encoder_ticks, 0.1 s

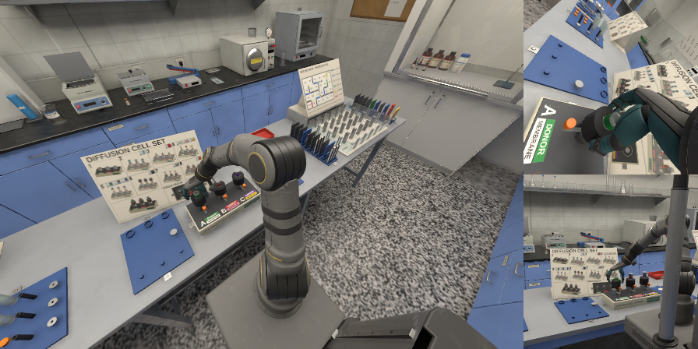R joints 35 22 34 110 33 38 -86, 487 59 126, 0 0 -100, 55 83 0, 60, tips 13 3 104, 18 75 105, 3 75 106. Torso joints 575. Base. Camera 2 109 697, 54 -42 -73, -61 -79 0
2449,2302,2437,3296,2425,2475,1073,60,13,3,104,18,75,105,3,75,106,575,0,0,2048

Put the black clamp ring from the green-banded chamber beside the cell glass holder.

2352,2191,2369,3421,2444,2255,1387,60,13,3,104,18,75,105,3,76,106,575,0,0,2048
